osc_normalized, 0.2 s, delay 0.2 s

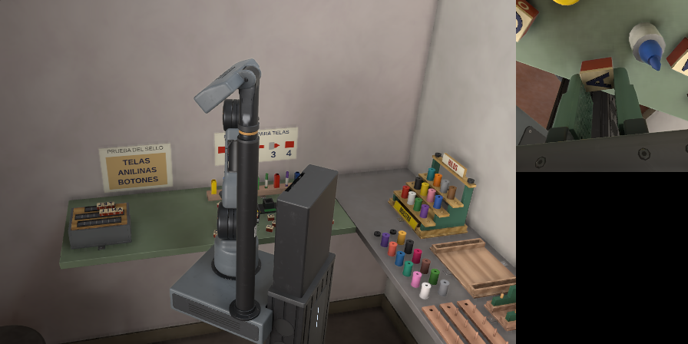R 177 -233 41, 0 1 -100, -23 -97 -1, 23. Base. Camera -564 1139 1095, 39 -79 -47, -89 -45 3

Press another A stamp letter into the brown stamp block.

[0.300, 0.087, 0.152, -0.006, 0.005, -0.320, 1.00, 0.000, 0.000, 0.000]
